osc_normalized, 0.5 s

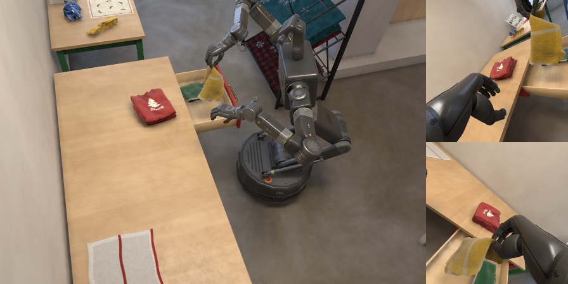R 489 -14 1041, 17 5 -98, 93 31 18, 0, tips 16 43 122, 21 57 125, 4 56 124, -13 52 122, -28 54 109. L 451 290 962, 26 -16 -95, -83 47 -31, 39, tips 15 -20 124, 21 -74 125, 4 -74 125, -13 -75 122, -28 -77 109. Base. Camera 598 1560 2383, -6 -62 -78, -100 2 6

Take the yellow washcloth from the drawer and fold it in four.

[0.001, -0.002, 0.007, 0.000, 0.000, 0.000, 1.00, 0.000, 0.000, 0.000, 0.000, 0.000, 0.000, 0.000, 0.000, 0.000, 0.000, 0.000, 0.000, 0.000, 0.000, 0.000, 0.000, 0.003, -0.001, 0.004, -0.004, 0.005, 0.17, 0.000, 0.000, 0.000, 0.000, 0.000, 0.000, 0.000, 0.000, 0.000, 0.000, 0.000, 0.000, 0.000, 0.000, 0.000, 0.000, 0.000, 0.000]
